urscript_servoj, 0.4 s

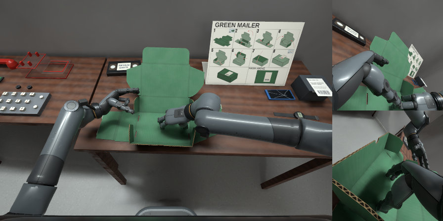R joints 43 54 -74 113 56 -34 -20, 481 -30 19, 22 2 -97, 6 100 3, 80, tips 18 -5 123, 28 91 124, 6 91 125, -13 40 67. L joints 1 24 -3 98 97 -51 16, 550 134 111, -4 -99 -13, -100 3 8, 96, tips 17 13 122, 29 -102 125, 6 -107 124, -13 -41 67. Torso joints 673. Base. Head 0 54. Camera 121 0 638, 58 0 -81, 0 -100 0
servoj([0.7448, 0.9345, -1.2978, 1.9757, 0.9845, -0.5921, -0.3509]) # right
rq_move(43) # right
set_thumb([0.018, -0.005, 0.123]) # right
set_index([0.028, 0.091, 0.124]) # right
set_middle([0.006, 0.091, 0.125]) # right
set_ring([-0.013, 0.040, 0.067]) # right
servoj([0.0172, 0.4199, -0.0520, 1.7103, 1.6948, -0.8944, 0.2730]) # left
rq_move(0) # left
set_thumb([0.017, 0.013, 0.122]) # left
set_index([0.029, -0.102, 0.125]) # left
set_middle([0.006, -0.107, 0.124]) # left
set_ring([-0.013, -0.041, 0.067]) # left
set_torso([0.673])
set_base([0.000, 0.000, 0.0000])
set_head([0.0006, 0.9493])

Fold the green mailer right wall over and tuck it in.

servoj([0.7432, 0.9200, -1.3066, 1.9512, 0.9950, -0.5839, -0.3641]) # right
rq_move(93) # right
set_thumb([0.015, 0.007, 0.124]) # right
servoj([-0.0756, 0.4134, -0.0529, 1.7815, 1.6972, -0.8885, 0.2551]) # left
set_index([0.029, -0.107, 0.123]) # left
set_base([0.000, 0.000, 0.0002])
set_head([-0.0012, 0.9495])
